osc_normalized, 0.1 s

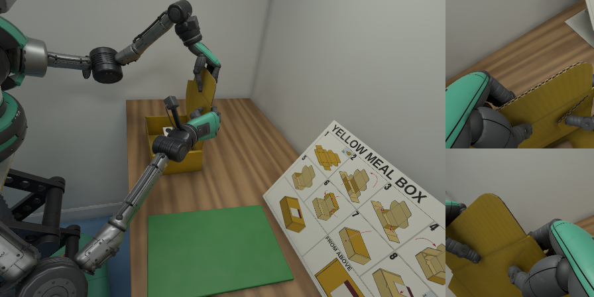R 588 11 996, 20 97 -16, 97 -18 15, 3, tips 19 43 121, 21 63 125, 4 60 124, -13 60 122, -28 62 110. L 610 71 1038, -18 -19 -96, -98 13 16, 0, tips 16 -37 123, 20 -49 125, 6 -49 124, -12 -48 121, -28 -49 109. Base. Camera 337 -627 1350, 39 72 -58, 91 -38 13

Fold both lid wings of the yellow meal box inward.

[0.000, 0.000, 0.000, 0.000, 0.000, 0.000, 1.00, 0.000, 0.000, 0.000, -0.001, -0.011, -0.005, 0.000, 0.000, 0.000, 0.000, -0.006, 0.000, 0.000, 0.000, 0.000, 0.000, 0.000, 0.000, 0.000, 0.000, 0.000, 1.00, 0.000, 0.000, 0.000, 0.000, 0.000, 0.000, 0.000, 0.000, 0.000, 0.000, 0.000, 0.000, 0.000, 0.000, 0.000, 0.000, 0.000, 0.000]
